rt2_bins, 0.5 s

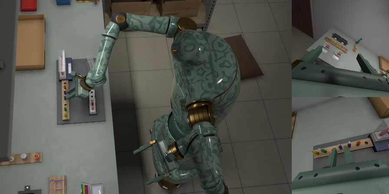R 678 -56 847, 69 1 -72, 1 -100 0, 23. L 382 472 1197, 83 17 -53, 31 -93 20, 110. Base. Camera 536 965 2573, -12 -49 -86, -99 10 8

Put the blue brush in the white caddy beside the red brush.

0 137 129 120 128 128 130 202 128 128 128 128 128 128 0 128 128 128
